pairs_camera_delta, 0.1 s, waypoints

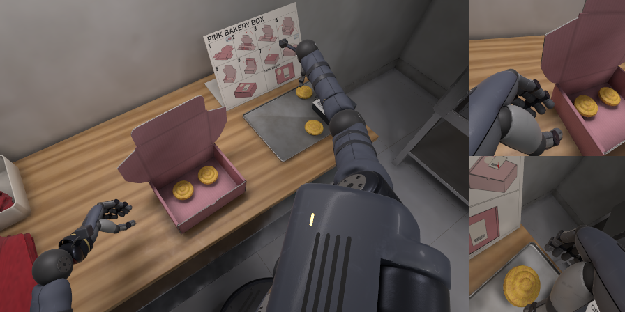R 294 -317 1181, 1 54 84, 63 -66 42, 80, tips 15 -1 125, 21 94 126, 4 94 126, -12 95 122, -27 95 107. L -289 164 801, 63 11 77, 45 75 -48, 29, tips 15 -25 124, 21 -69 125, 4 -69 125, -12 -69 122, -27 -71 110. Base. Camera 1728, 0 -54 -84

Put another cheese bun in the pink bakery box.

R: position x=+2 y=+26 z=+38 grip=+3 thumb thumb_x=+0 thumb_y=-2 thumb_z=+0 index index_x=+0 index_y=+2 index_z=+0 middle middle_x=+0 middle_y=+2 middle_z=+0 ring ring_x=+0 ring_y=+2 ring_z=+0 little little_x=-1 little_y=+3 little_z=-1 | L: position x=+0 y=+1 z=+0 rotation rx=+0.0 ry=-0.6 rz=+0.7 grip=+1 thumb thumb_x=+0 thumb_y=+0 thumb_z=+0 ring ring_x=+0 ring_y=+0 ring_z=+0 little little_x=+0 little_y=+0 little_z=+0 | base forward=+0 left=+0 turn_left=+0.0
